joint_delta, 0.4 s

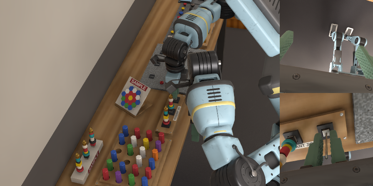R joints 126 20 -100 92 -85 82 -109, 518 -57 870, 0 0 -100, 1 -100 0, 14. L joints 149 65 -81 124 -59 111 -114, 355 293 1093, 0 0 -100, 0 -100 0, 110. Torso joints 360. Base. Camera 187 1230 2040, 26 -71 -66, -95 -30 -5

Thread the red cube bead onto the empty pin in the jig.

R527502523500527531497500 B500500500
